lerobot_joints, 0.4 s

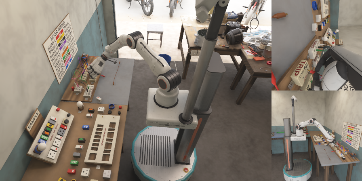R joints 45 62 69 -92 -83 15, 710 -334 75, 75 1 -67, -1 100 0, 0, tips 25 52 155, 27 77 157, 10 64 88, -14 61 79, -32 60 72. Torso joints 584. Base. Camera 186 869 1132, 7 -70 -71, -100 -9 0
{"j1.pos": 44.7, "j2.pos": 61.7, "j3.pos": 69.4, "j4.pos": -92.0, "j5.pos": -82.8, "j6.pos": 15.2, "grip.pos": 0, "thumb_x.pos": 24.7, "thumb_y.pos": 52.5, "thumb_z.pos": 155.0, "index_x.pos": 26.7, "index_y.pos": 77.0, "index_z.pos": 157.3, "middle_x.pos": 9.5, "middle_y.pos": 64.2, "middle_z.pos": 88.5, "ring_x.pos": -14.1, "ring_y.pos": 61.5, "ring_z.pos": 79.4, "little_x.pos": -31.5, "little_y.pos": 59.7, "little_z.pos": 72.1, "t1.pos": 583.8, "forward.pos": 0.0, "left.pos": 0.0, "turn_left.pos": 0.0}

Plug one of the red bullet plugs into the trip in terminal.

{"j1.pos": 44.1, "j2.pos": 62.4, "j3.pos": 68.5, "j4.pos": -91.9, "j5.pos": -82.3, "j6.pos": 15.4, "grip.pos": 0, "thumb_x.pos": 25.5, "thumb_y.pos": 59.5, "thumb_z.pos": 151.9, "index_x.pos": 27.9, "index_y.pos": 70.0, "index_z.pos": 153.3, "middle_x.pos": 9.5, "middle_y.pos": 64.2, "middle_z.pos": 88.4, "ring_x.pos": -14.3, "ring_y.pos": 61.7, "ring_z.pos": 79.1, "little_x.pos": -31.1, "little_y.pos": 59.6, "little_z.pos": 72.1, "t1.pos": 583.7, "forward.pos": 0.1, "left.pos": -0.1, "turn_left.pos": 0.0}
